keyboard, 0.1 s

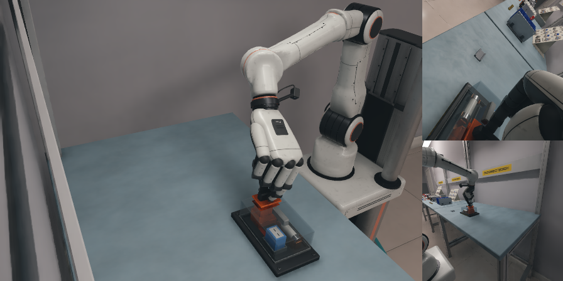R 156 588 694, -19 98 -9, 43 0 -90, 2, tips 22 49 176, 23 81 178, 9 64 89, -14 60 80, -31 59 72. Base. Camera 702, 2 54 84, 100 -3 0

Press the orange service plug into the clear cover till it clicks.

> f4 x2
